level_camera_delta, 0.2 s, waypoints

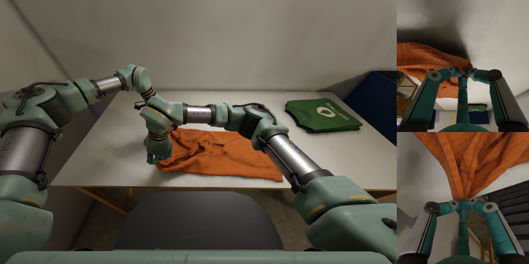R -158 467 277, -23 97 0, 49 12 -86, 0, tips 0 -8 143, 5 1 141, -6 5 143. L -159 468 497, 31 95 0, -48 15 86, 0, tips 0 10 144, 6 -5 142, -5 -3 142. Base. Head 0 48. Camera 1389, 0 75 67, 100 0 0

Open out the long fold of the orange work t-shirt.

R489524501499500499511t500515491i482491486m521486483 L487523501500500496509t500484490i481512486m519511485 B500500500 E500500
